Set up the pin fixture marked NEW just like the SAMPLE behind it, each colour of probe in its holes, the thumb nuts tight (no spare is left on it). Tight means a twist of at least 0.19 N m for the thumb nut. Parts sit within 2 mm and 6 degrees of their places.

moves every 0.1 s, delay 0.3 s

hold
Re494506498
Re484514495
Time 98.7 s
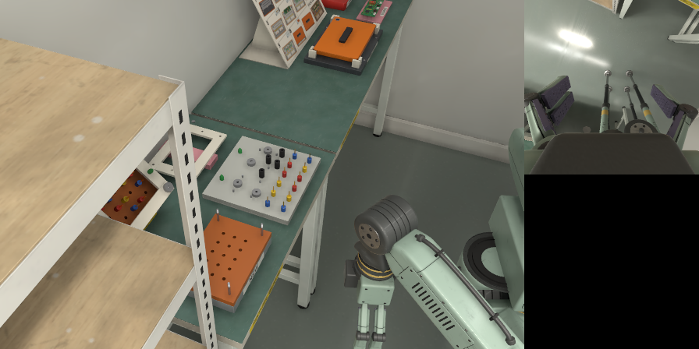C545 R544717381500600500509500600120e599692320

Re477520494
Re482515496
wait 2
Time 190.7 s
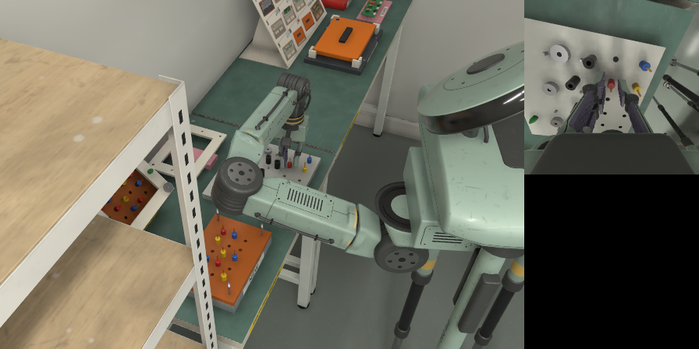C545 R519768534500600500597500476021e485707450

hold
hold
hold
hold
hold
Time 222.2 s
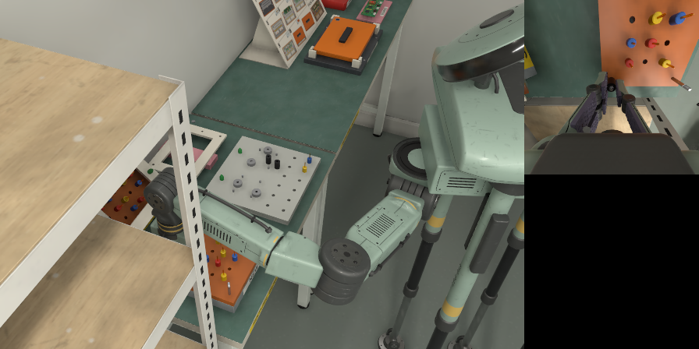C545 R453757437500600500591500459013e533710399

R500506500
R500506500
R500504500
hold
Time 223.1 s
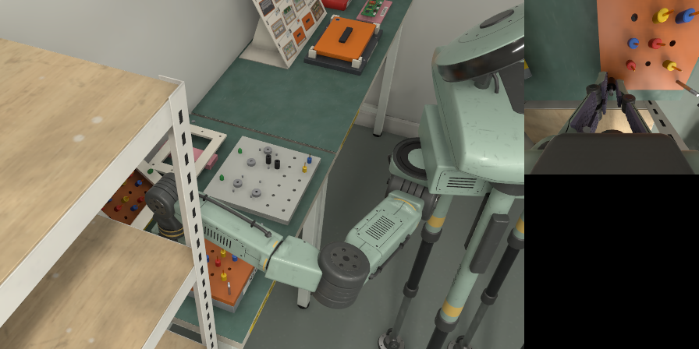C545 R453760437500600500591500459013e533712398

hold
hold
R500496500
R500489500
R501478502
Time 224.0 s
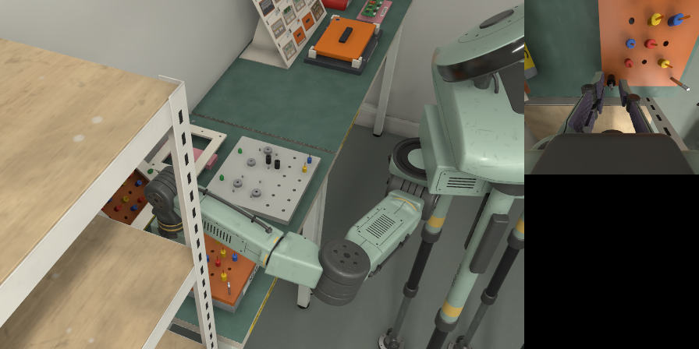C545 R453752437500600500591500459024e533708400

R524498550500493500500e496492506
R526500552500493499500e494492508
R526500552501494499500e492491510
R526500553501494499500e491491512
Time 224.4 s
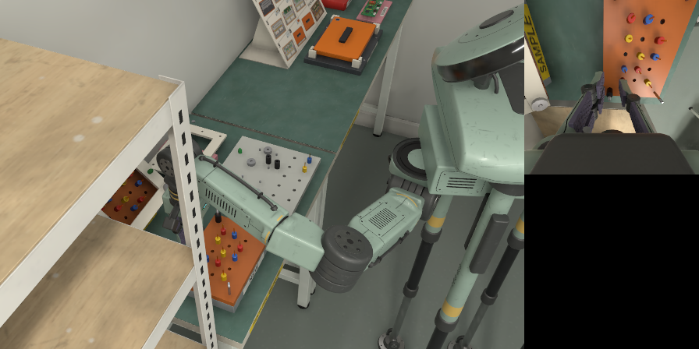C545 R461746454499600500594501467024e533703402

R526500553501493500500e489490515
R525501553500493500500e487490517
R525500551500494499500
R525500551501494499500e478503521
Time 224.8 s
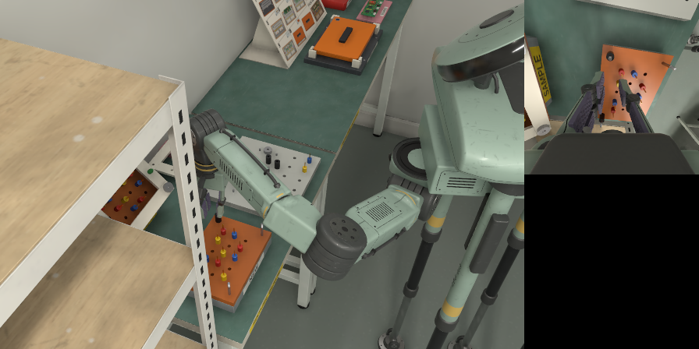C545 R472746476499600500597500476024e529698407

R525500551501494500500e477505523
R525501552501494500500e479497528
R525500551500494500500e478498531
R526500552501494499500e475504535
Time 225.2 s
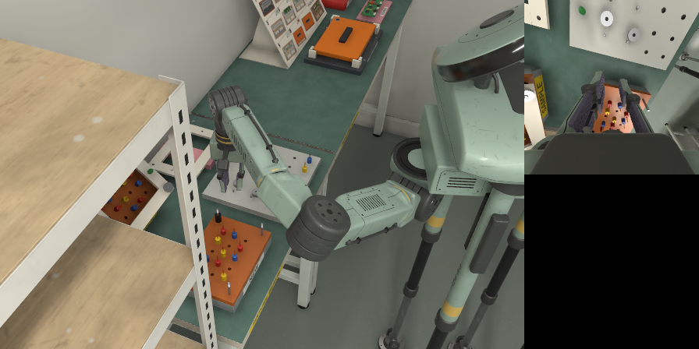C545 R483746497500600500599500485024e521697416

R526500553501494499500
R524501550500493500500e478503539
R523501548500493500500e479506541
R520508542501494500500
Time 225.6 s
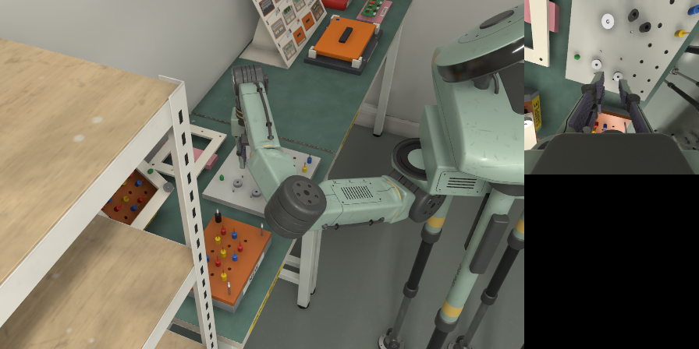C545 R494746518500600500600500493024e512697431

R515517532501496500500
R511525521
R505530510
R502529503
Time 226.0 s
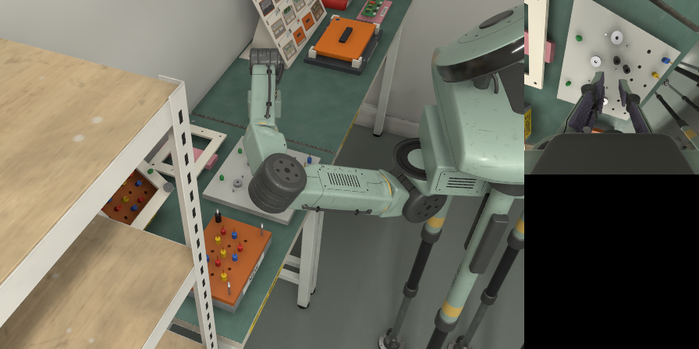C545 R502749536500600500600500502024e505698446

R500521500e498507498
R500512500
hold
hold
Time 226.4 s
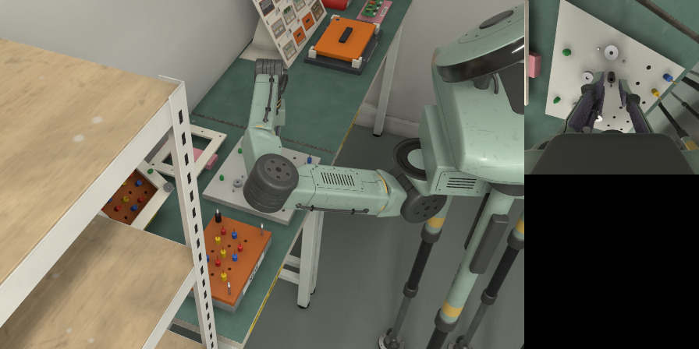C545 R504760538500600500600500502024e503703448

hold
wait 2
R500505499
R500510499
R500512500
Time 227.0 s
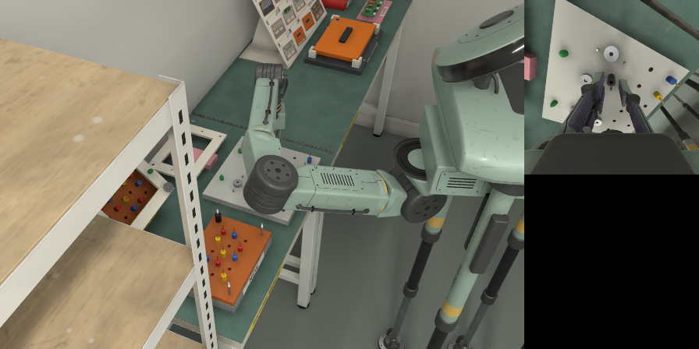C545 R504761539500600500600500502024e503703448

R500510500
R500506500
hold
hold
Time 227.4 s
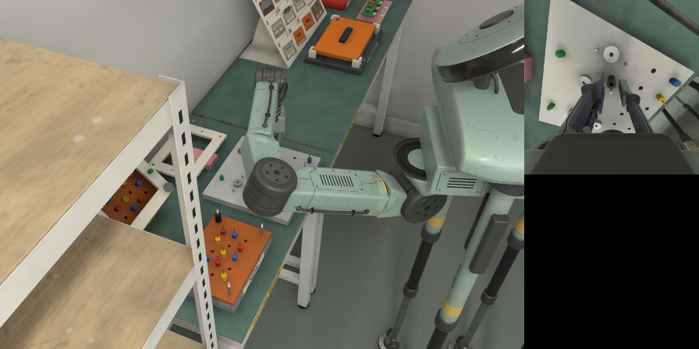C545 R504765538500600500600500502024e502705448

R501500500500500500476
hold
R500500500
hold
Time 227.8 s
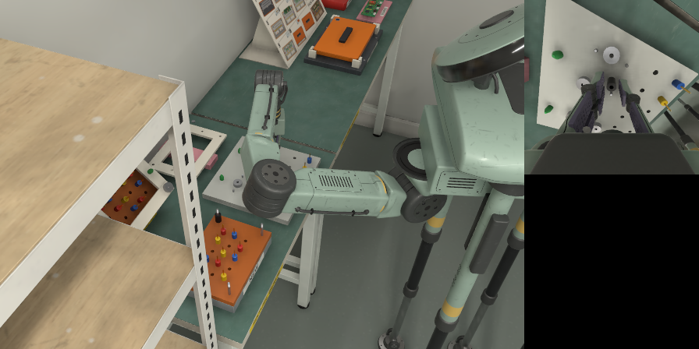C545 R504766538500600500600500502024e502706448

hold
hold
hold
hold
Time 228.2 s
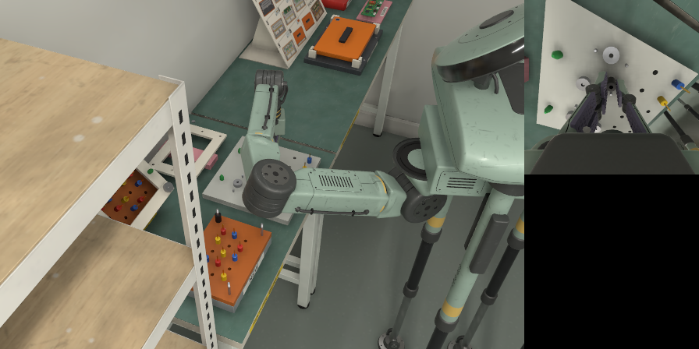C545 R504766538500600500600500502014e502706448

hold
hold
R500493500
R500485500
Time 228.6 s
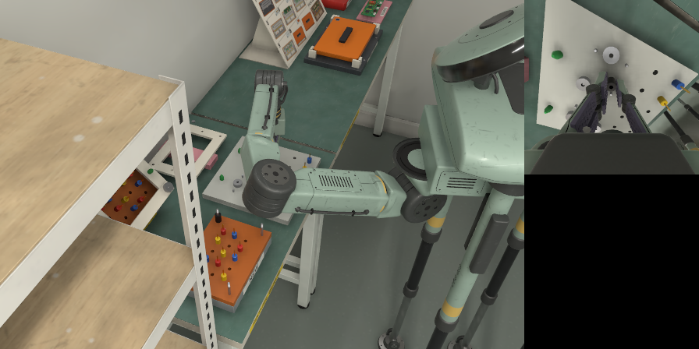C545 R504766538500600500600500502013e502706448

R500473500e504486501
R500464499e506482501
R499458495e508481498
R498460488e509484492
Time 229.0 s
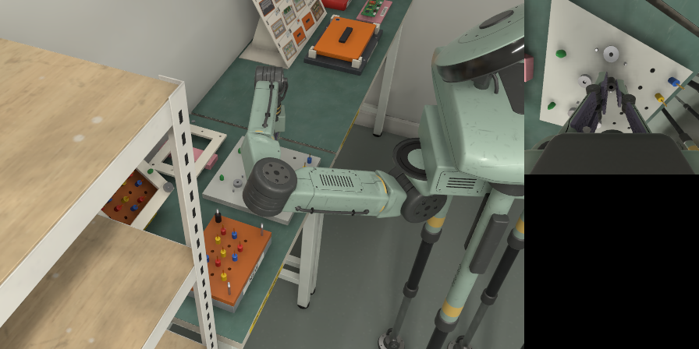C545 R504761538500600500600500502013e503703448

R495469475500502500500e510491480
R492480462499505500500e512498468
R490491453499506499500e514506459
R490498449499506499500e515512457
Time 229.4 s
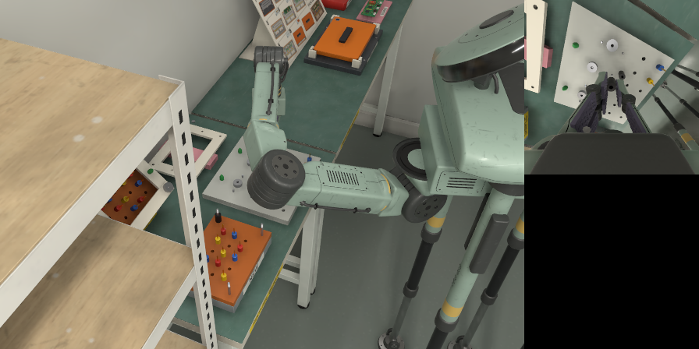C545 R503745533499600501600501501013e507697443

R490501448500506500500e518515456
R489501447500506500500e520516458
R489500447499506500500e523513460
R490500448499506500500e531499462
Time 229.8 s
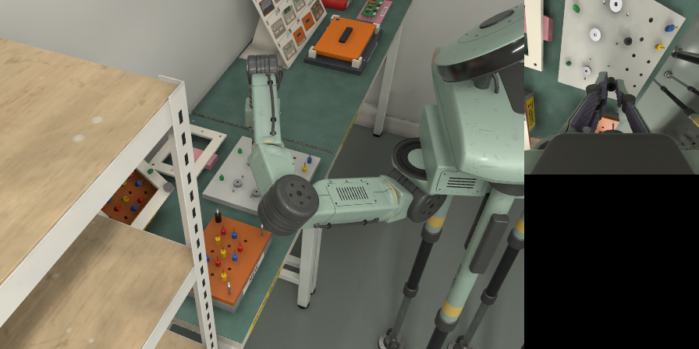C545 R498742513500600501600500492013e513701425

R490500448499505500500e533499464
R490500448499505500500e535497468
R489500447499506500500e537497469
R489500447499506500500e533502473
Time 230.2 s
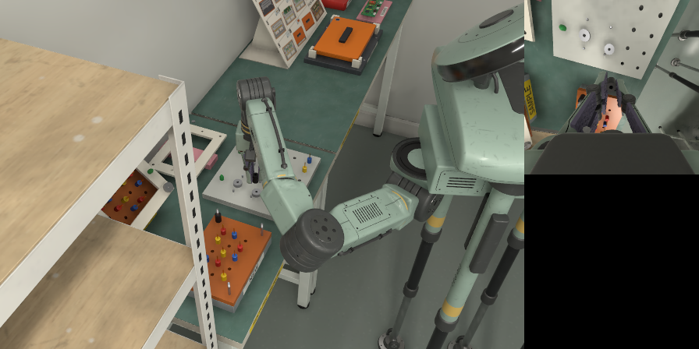C545 R494742491500600500599500484013e525704409

R490500448500506500500e533501477
R489501447500505500500e534497480
R490499447499505500500e530501483
R490499448499506500500e528499486
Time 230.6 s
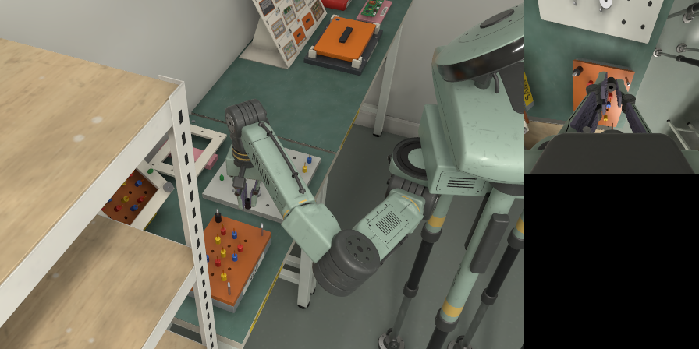C545 R489743469500600501597500475013e539704397

R489501448499506500500e528495489
R489500448499506500500e524498490
R490500449500506500500e517507491
R491501454500505500500e517502493
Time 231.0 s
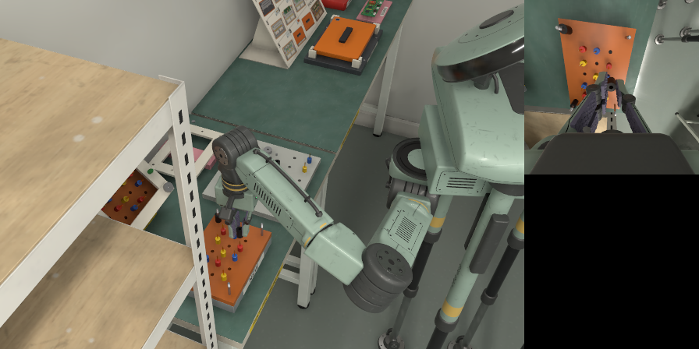C545 R485742447500600500595500468013e552703390

R493506463499504501500e515494497
R495510474499503501500e512495498
R497512487
R498511495
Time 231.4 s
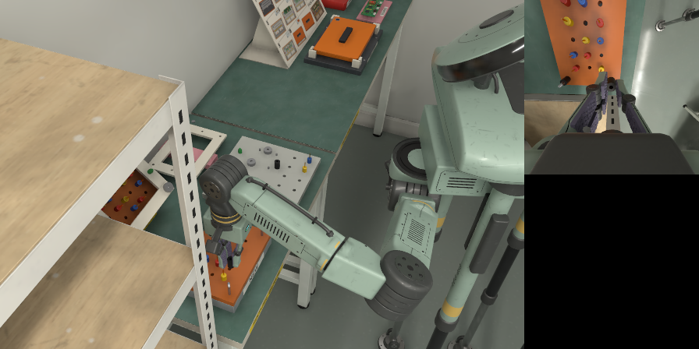C545 R481743428500600501592500461013e559704388

R500506500
hold
hold
hold
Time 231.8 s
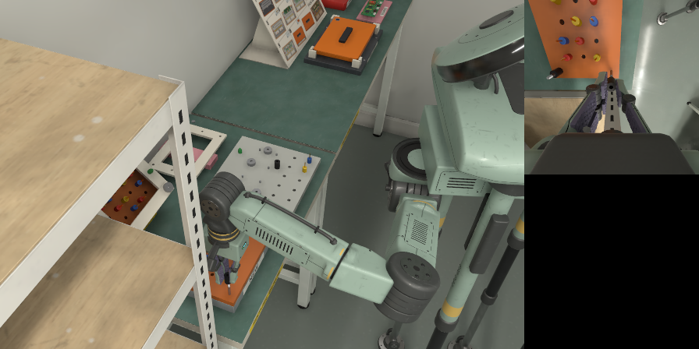C545 R480747424500600500591500460013e560705387

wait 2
R500501500
R500503500
R500505500
R500505500
R500505500
R500506500
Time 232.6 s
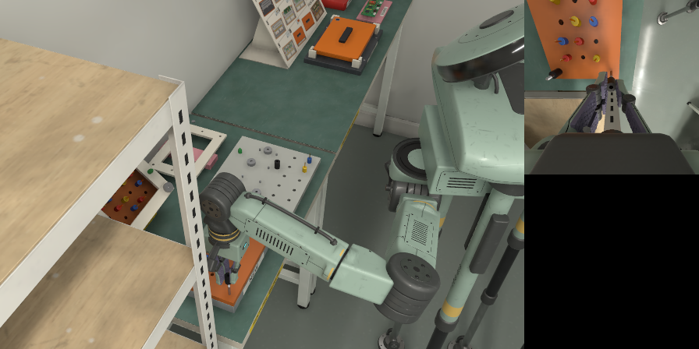C545 R480748424500600500591500460013e560706387

R499506499
R499505499
R499504499
R500503500
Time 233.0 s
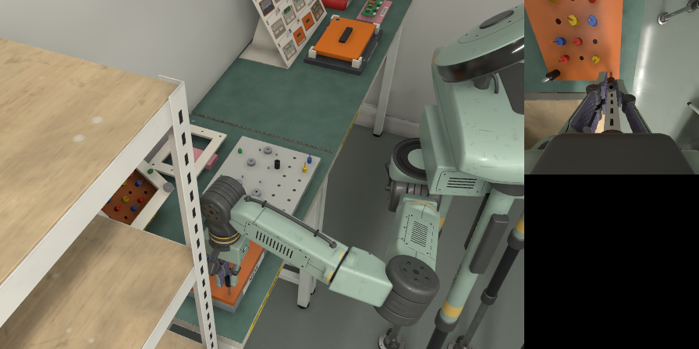C545 R480751424500600500591500460013e560707386

R500502501
R500501502
R499501501
hold
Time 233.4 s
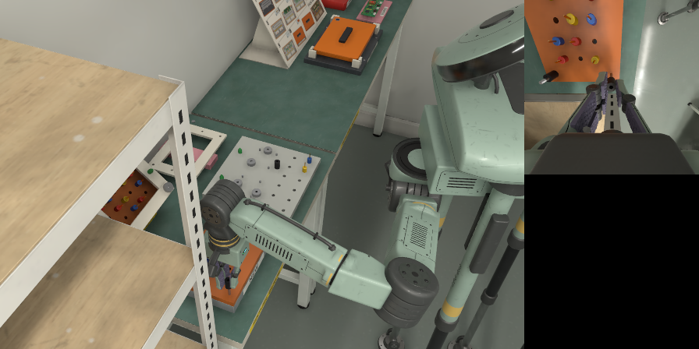C545 R480752424500600500591500460013e560708386

R501501499
hold
R500501500
R499502500
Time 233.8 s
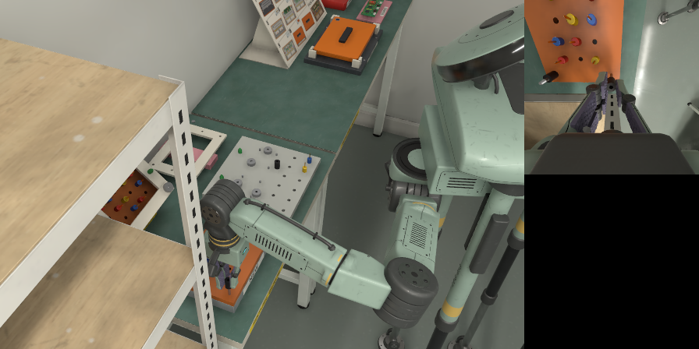C545 R480752424500600500591500460013e560708386

R499503500
R500504500
R500505500e501499500
R500506500
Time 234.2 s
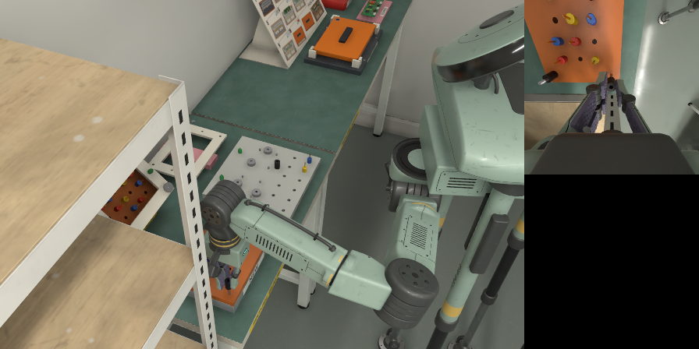C545 R480753424500600500591500460013e560708386

R500505500
R500505500
R500505500
R500505500
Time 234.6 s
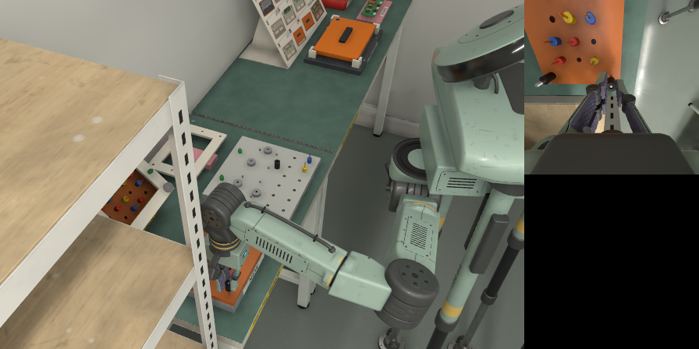C545 R480755424500600500591500460013e560709386

R500505500
R500505500
R500505500
R500505500
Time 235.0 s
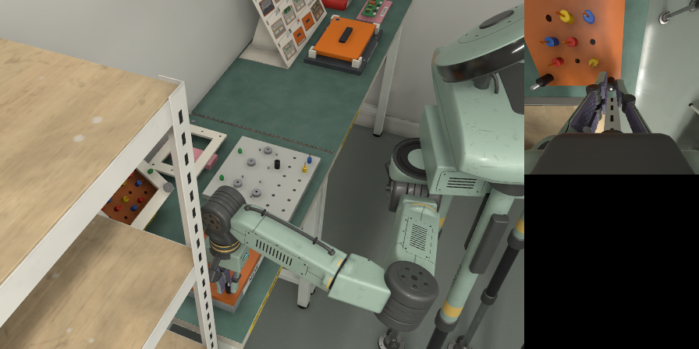C545 R480757424500600500591500460013e560710385

R500505500
R500504500
hold
R500501500
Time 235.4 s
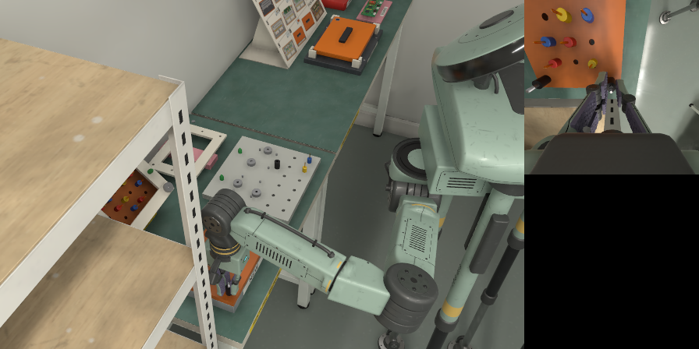C545 R480759424500600500591500460013e561711385

hold
hold
R500500500500500500511
hold
hold
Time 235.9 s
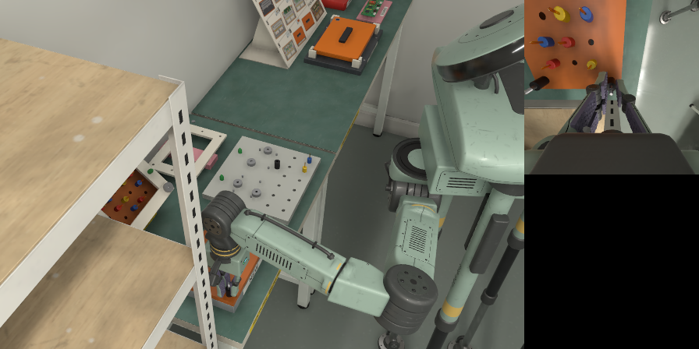C545 R480760424500600500591500460013e560711385

hold
R500496500
R500490500
R500479502e499486504
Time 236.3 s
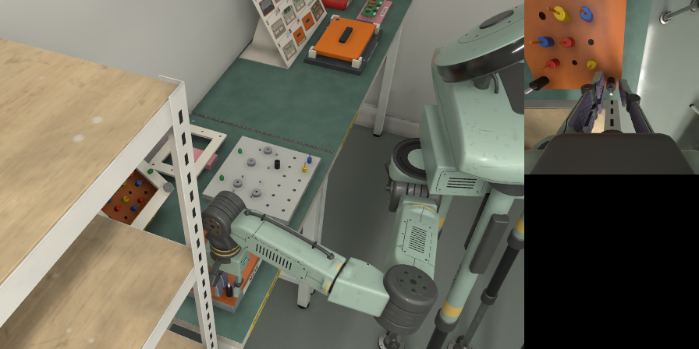C545 R480760424500600500591500460024e560711385

R501467506e498480506
R504466517e496480507
R509479534e493485507
R513493547e489489508
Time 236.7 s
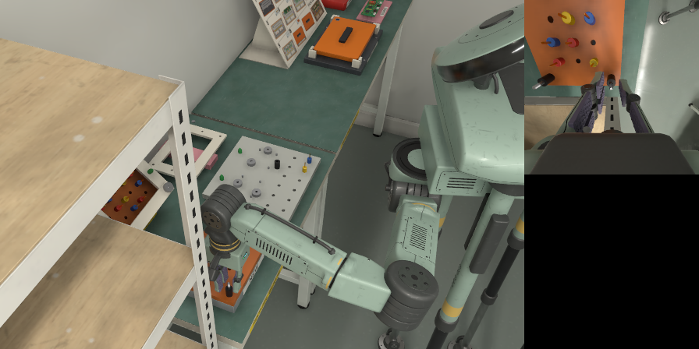C545 R480751425500600500592500460024e560707386

R514499553e486490509
R515500556e482489511
R515500555e480489512
R514500555e478488515
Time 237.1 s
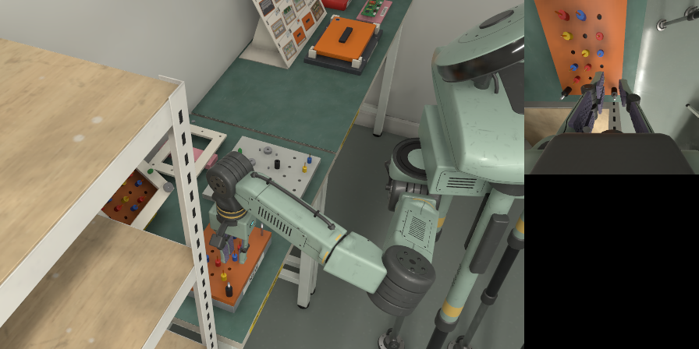C545 R485746443500600500591500460024e556701390

R514500556e474490517
R514500555e466502518
R515500555e464503520
R515501555e465498525
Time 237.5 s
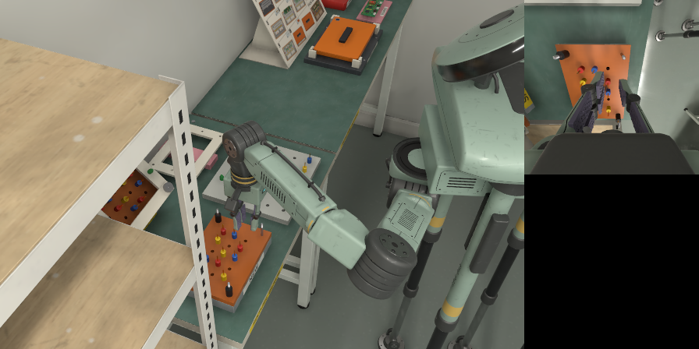C545 R491746466500600499591500460024e547696396

R514500554e462502529
R515500556e461501533
R514500554e461505536
R514500555e462504541
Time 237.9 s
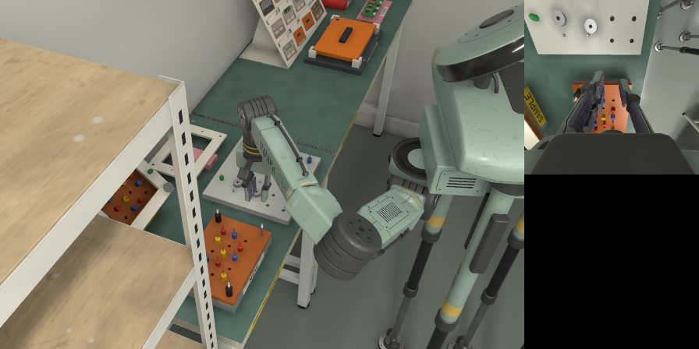C545 R498746489500600500591500460024e532696406

R514500555
R514501553
R514501551e472504546
R512508544e475511542
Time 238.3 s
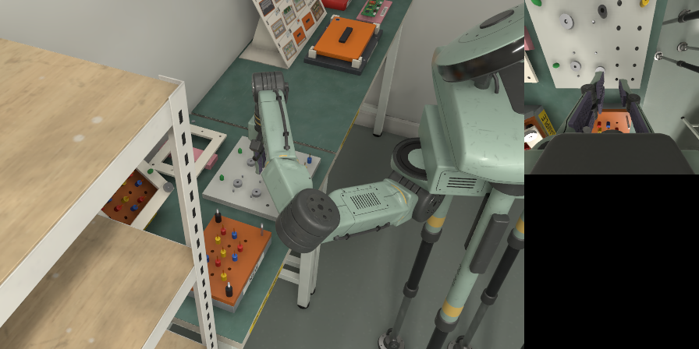C545 R504746512500600500591500460024e516697423

R509517534e482511532
R505525522e489509519
R503531511e493511509
R501528503e496511501
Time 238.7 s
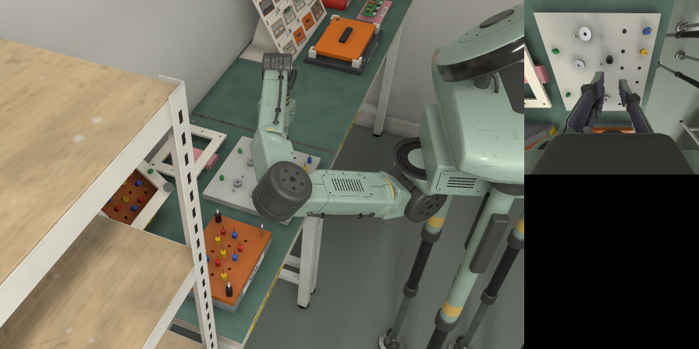C545 R509749530500600500592500460024e507699441

R500520500
R499511500
hold
R500501499
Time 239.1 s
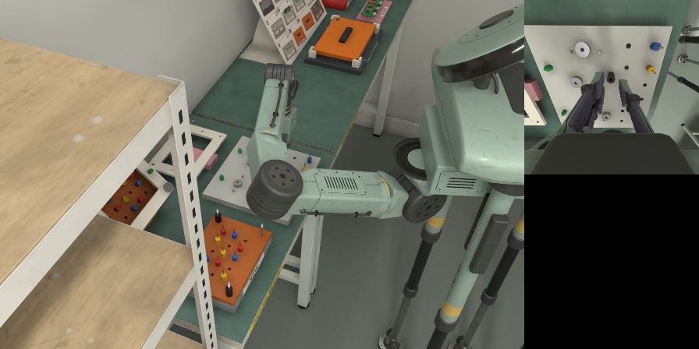C545 R510760533500600500591500460024e504703443

hold
hold
hold
R500505500
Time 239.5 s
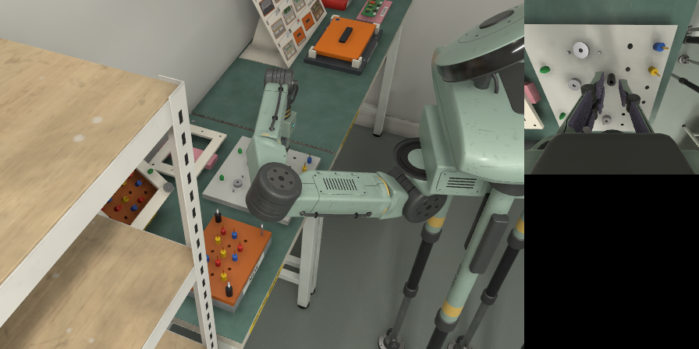C545 R510761533500600500591500460024e504703443

R501510500
R501512500
R500510499
R500506499
hold
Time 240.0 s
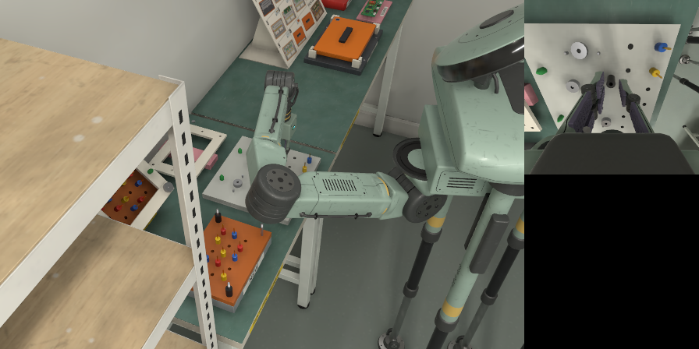C545 R510765533500600500591500460024e504705443

hold
R500500500500500500476
hold
hold
hold
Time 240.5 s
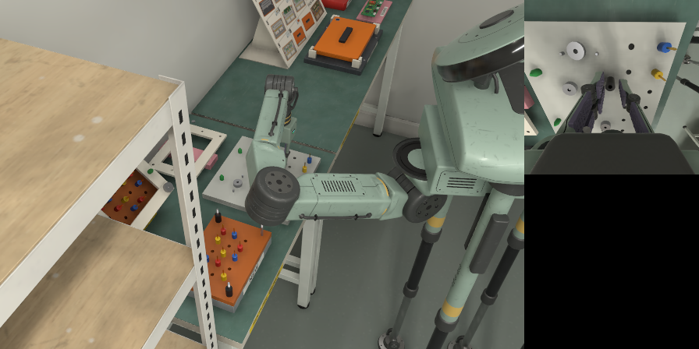C545 R510766533500600500591500460024e504706442

hold
hold
hold
hold
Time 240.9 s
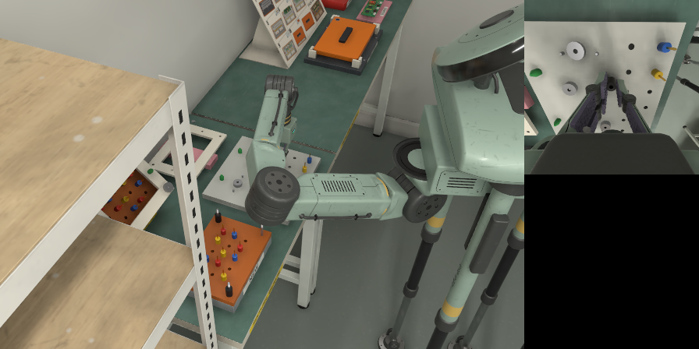C545 R510766533500600500591500460014e504706442

hold
hold
R499493500
R499484500e503490501
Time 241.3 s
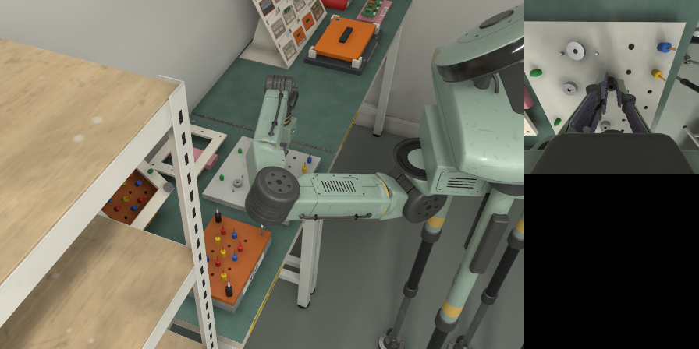C545 R510766533500600500591500460013e504706442

R500470500e505484501
R500460499e506482501
R499456493e508484496
R498460484e511486488
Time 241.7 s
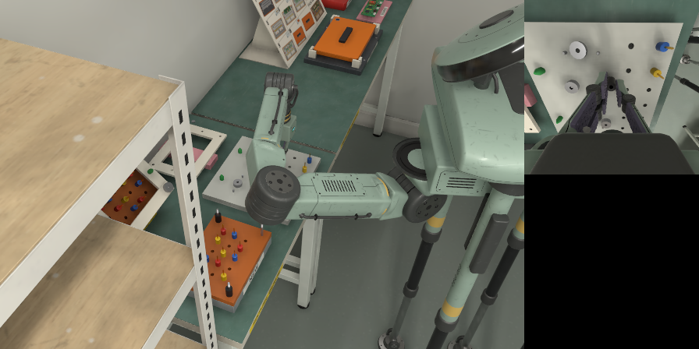C545 R510762533500600500591500460013e505703442

R495471468e514494473
R492484454e517503461
R491495447e521509453
R491499444e524514452
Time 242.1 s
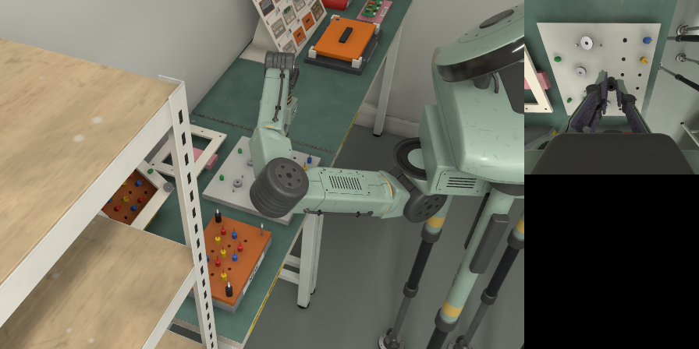C545 R509745528499600501591501460013e509697436

R492501444e526516455
R491501444e534507455
R491501443e540500458
R491500443e541502461
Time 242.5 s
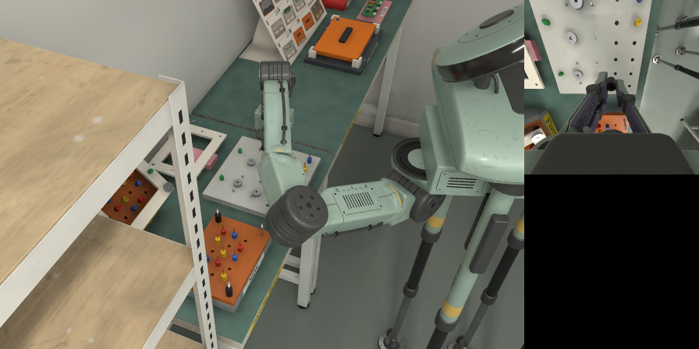C545 R505742506500600501592501460013e519703416

R491500444e544498466
R492501448e541499472
R494505457e532504479
R495510469e524504485
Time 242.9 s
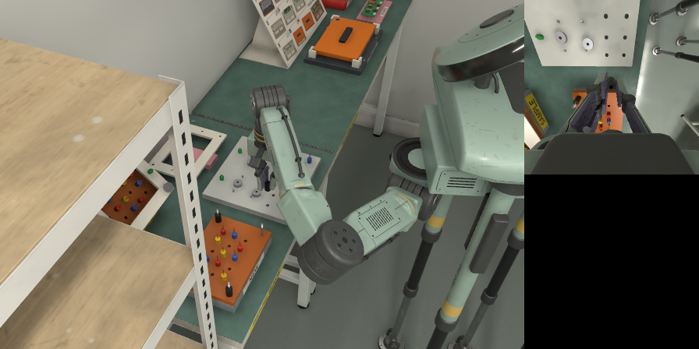C545 R501742483500600501591501460013e536704399

R497512484e515498493
R499511494e509494498
R500507499e504495500
hold
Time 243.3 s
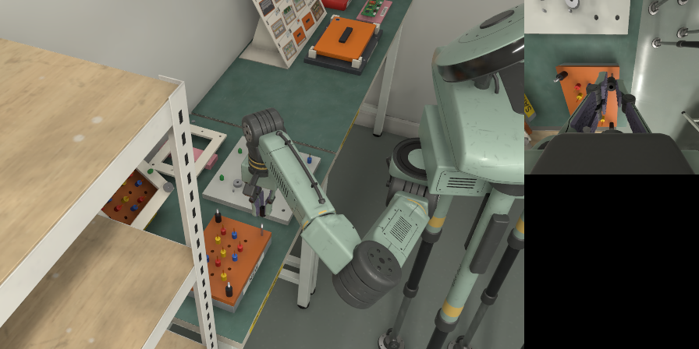C545 R499745467500600501592500460013e547704392

hold
hold
hold
R500501500
